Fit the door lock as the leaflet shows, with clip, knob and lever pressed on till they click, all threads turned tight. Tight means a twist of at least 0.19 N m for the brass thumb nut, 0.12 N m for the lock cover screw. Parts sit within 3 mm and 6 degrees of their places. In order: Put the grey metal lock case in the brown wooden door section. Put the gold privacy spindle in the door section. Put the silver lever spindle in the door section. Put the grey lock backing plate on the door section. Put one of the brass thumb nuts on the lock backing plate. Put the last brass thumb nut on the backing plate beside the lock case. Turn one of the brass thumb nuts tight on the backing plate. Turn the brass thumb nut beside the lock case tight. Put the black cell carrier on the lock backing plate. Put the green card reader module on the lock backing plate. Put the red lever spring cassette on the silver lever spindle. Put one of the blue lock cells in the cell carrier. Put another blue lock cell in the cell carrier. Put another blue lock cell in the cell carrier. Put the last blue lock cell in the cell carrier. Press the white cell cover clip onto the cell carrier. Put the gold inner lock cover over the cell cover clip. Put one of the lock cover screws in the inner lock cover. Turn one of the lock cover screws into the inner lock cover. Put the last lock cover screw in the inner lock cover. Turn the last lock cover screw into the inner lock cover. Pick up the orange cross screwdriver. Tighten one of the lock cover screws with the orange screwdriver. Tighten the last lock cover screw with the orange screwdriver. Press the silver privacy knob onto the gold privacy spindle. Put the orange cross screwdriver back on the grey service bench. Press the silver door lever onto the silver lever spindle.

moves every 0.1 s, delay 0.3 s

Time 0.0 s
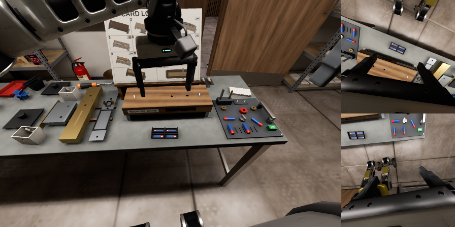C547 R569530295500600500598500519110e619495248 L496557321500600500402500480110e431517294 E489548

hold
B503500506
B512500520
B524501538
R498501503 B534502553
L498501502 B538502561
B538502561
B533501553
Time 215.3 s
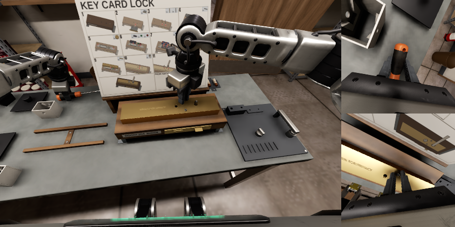C553 R511589331500600500569500572015e579535306 L377617364469595507470483594033e401544292 E499553

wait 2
R500500500500524500500
R500500500500547500500
R500500500500556500500
R500500500500556500500
R500500500500557500500
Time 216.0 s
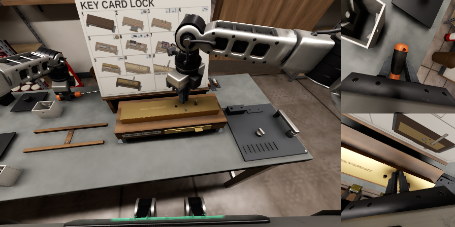C553 R511589331500600500578500562007e578535306 L377617364469595507470483594033e401544292 E499553

R500500500500557500500
R501500500500557500500
R501500500500557500500
R501500500500557500500
R501500500500557500500
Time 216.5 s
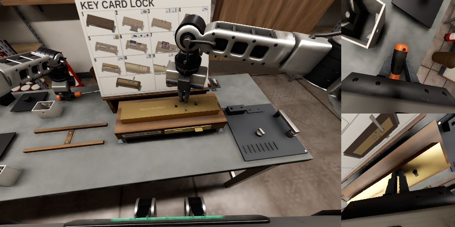C553 R511589331500600500593500464007e578537305 L377617364469595507470483594033e401544292 E499553

R501500500500557500500
R501500500500557500500
R501500500500557500500
R501500500500557499500
R501500500500557499500
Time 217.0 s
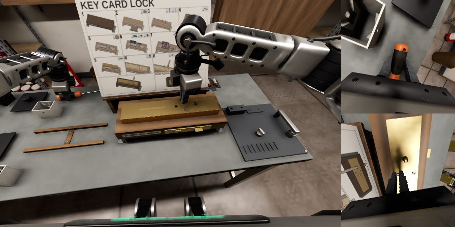C553 R511589331500600500516500401007e579539305 L377617364469595507470483594033e401544291 E499553

R501500500500557500500
R501500500500557500500
R501500500500557500500
R501500500500557500500e500501500
R501500500500557500500
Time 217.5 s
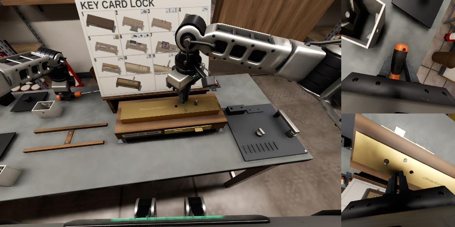C553 R511589331500600500423500437007e578541305 L377617364469595507470483594033e401544291 E499553

R501500500499557500500
R500500500499557500500
R500500500500558500500
R500499500500557500500
R500499500500557500500
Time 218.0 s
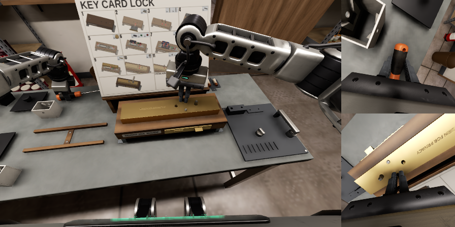C553 R511588331500600500406500535007e578542305 L377617364469595507470483594033e401544291 E499553

R500499500500553500510
R500499500500534500508
R500499500500513500500
hold
hold
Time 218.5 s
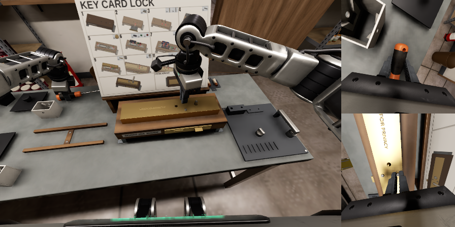C553 R511589331500600500482500598007e577545304 L377617364469595507470483594033e401544291 E499553

hold
hold
hold
R500501500500478500500 L500492500
R500501500500456500500 L500482500
R500500500500447500500 L500466501
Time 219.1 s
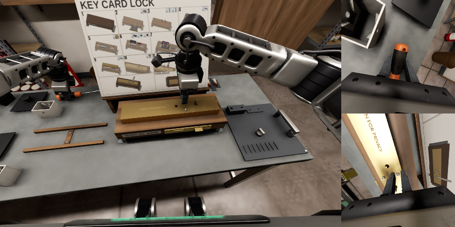C553 R511588331500600500493500600015e577545304 L377617364469595507470483594033e401544291 E499553

R500500500500447500500 L500455499500502500500
R501500500500447500500 L501455495499512499500e479473486
R501499500500447500500 L503462490498525499500
R500500499500447500500 L504474485497538499500
R499500500500447500500 L506484482497547499500
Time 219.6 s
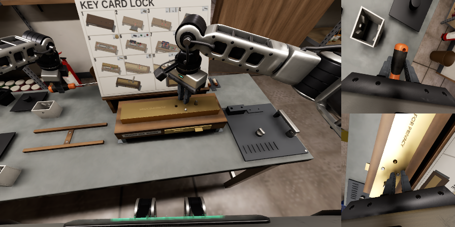C553 R511589331500600500424500565015e578543305 L377602364469595509473483595033e396537289 E499553

R500500500500447500500 L506490480497551499500
R500500500500446500500 L507490479497551499500
R500500500500446500500 L507489479497552500500
R500500500500447500500 L507488479497552501500
R500500500500447500500 L507489478497552502500
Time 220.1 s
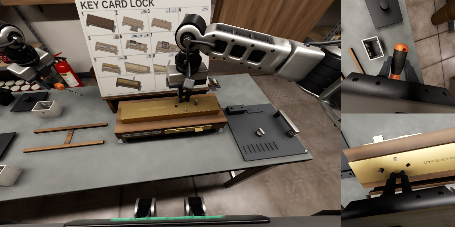C553 R511589331500600500404500473015e578541305 L379591355483596523548488587033e381530273 E499553

R500500500500447500500 L507489477497552502500
R500499500500447501500 L507489476498552502500
R500500500500447501500 L507489476499552503500
R500500500500447500500 L506489476499552503500
R500500500500446500500e498498501 L507489476500552503500e497495489
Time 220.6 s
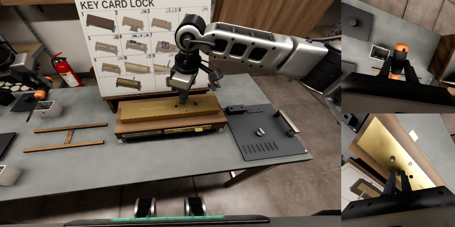C553 R511589331500600500469500405015e578539305 L383585343504597524599493511033e374529259 E499553

R500500500500446500500 L511487476503552501500
R500500500500447500500 L517485476505550498500
R500500500500447500500 L524484480507542493500
R500500500500447500500 L530483485508532488500
R500500500500447500500 L533484490507520485500
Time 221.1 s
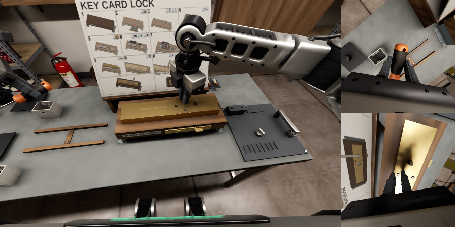C553 R511589331500600500562500422015e578538305 L388578330520597516567498425033e372528251 E499553

R500500500500450500500 L534485494506511483500
R500500500500468500500 L533486497505506482500
L533485497505505482500
L533485496505504483500
R500500500500500500485 L533485496505504483500
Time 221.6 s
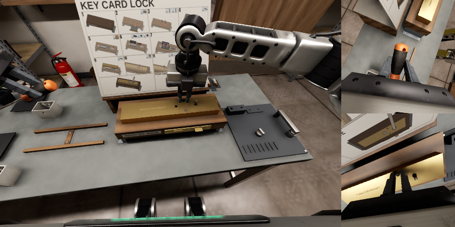C553 R511589331500600500600500503015e579536305 L405570324549586514529500404033e370528245 E499553

L533484496504505482500
L532484496503505482500
L532484496503505482500
L532484495503505482500
L531484495503505482500
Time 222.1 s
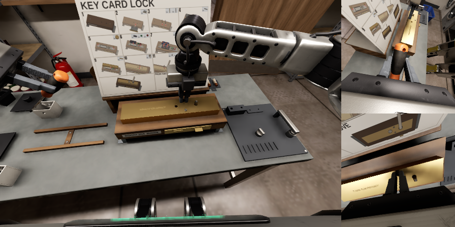C553 R511589331500600500600500507007e579536306 L422562322575565515520500402033e370529242 E499553

L531484495503505482500
L531484495502505482500
L530484495502505482500
L529484495501505483500
L530484495501505483500e502502513
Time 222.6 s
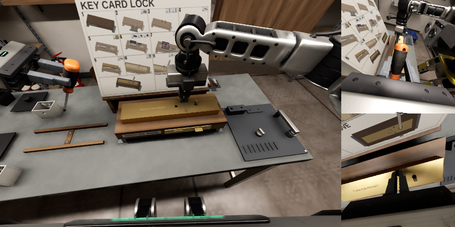C553 R511589331500600500600500507007e579536306 L439553319593536510511500401033e370530244 E499553

L530483495501505482500e503502515
L529483495500505482500
L528484495500505482500
L527485495500504483500
L522487496500503486500
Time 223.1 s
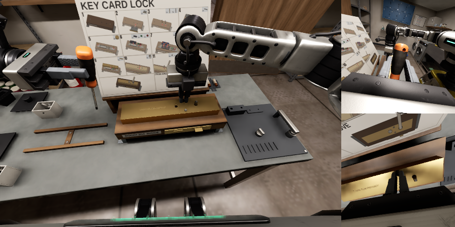C553 R511589331500600500600500507007e579536306 L455545317600504502502500400033e371531250 E499553

L515491497500503490500
L507495498
hold
hold
hold
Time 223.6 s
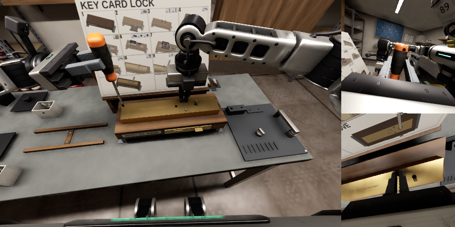C553 R511589331500600500600500507007e579536306 L466538315598479495495500400033e374536258 E499553

R500500500500523500500
R500500500500547500500
R500500500500556500500
R501500500500557500500
R501500500500557500500
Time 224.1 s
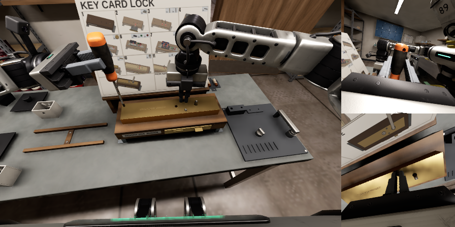C553 R511589331500600500599500484007e579536306 L467538314598479495495500400033e374536258 E499553

R501500500500557500500 L501500500
R500500500500557500500
R500500500500557500500 L501500500499500499500
R500500500500557500500 L500500500
R500500500500557500500 L500500500500500500500
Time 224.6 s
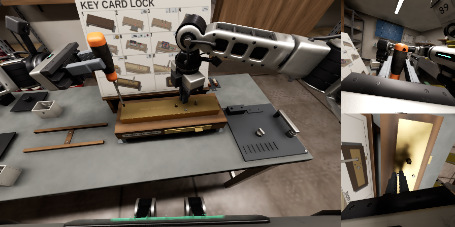C553 R511589331500600500536500407007e579538305 L467538315598479495495500400033e374536258 E499553

R501500500500557500500
R501500500500557500500e500500500
R501500500500557500500
R500500500500557500500
R500500500500557500500
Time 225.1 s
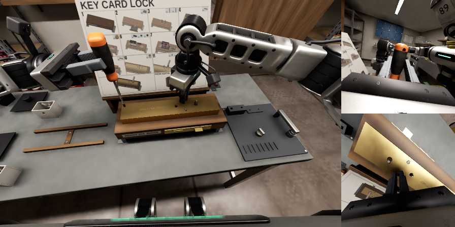C553 R511589331500600500437500422007e578540305 L467538315598478495495500400033e374536258 E499553

R500500500499557500500
R500500500499557500500
R501500500500557500500
R501500500500557500500
R501500500500553500500
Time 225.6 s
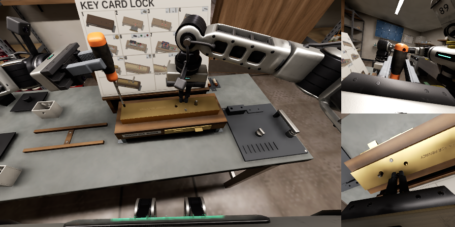C553 R511589331500600500401500515007e578541305 L467538315598478495495500400033e374536258 E499553

R500500500500534500500
R500499500500513499500
hold
R500500500500501500500
hold
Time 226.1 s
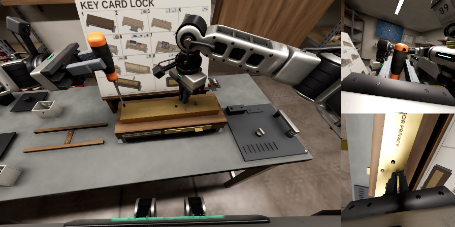C553 R511589331500600500444500583007e578544304 L467538315598478495495500400033e374536258 E499553

hold
R500500500500500500510
R500500500500500500508
R500498500 L501500500
R500491500 L508500501500498500500
R503484499500498500500 L518501502500495500500
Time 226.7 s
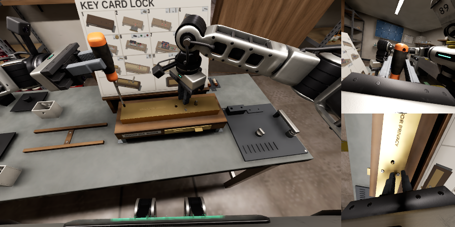C553 R511589331500600500444500583017e577544305 L467538315598478495495500400033e374536258 E499553

R517482496500491500500 L533502504500491500500
R534484492500484500500e532486490 L545503506500488500500
R547490489500478500500e545483482 L553504507500487500500e513515523
R552498488500475500507e548490475 L555504507500486500500e518524526
R553506487499474500500e546498470 L555504507500485500500e525538526
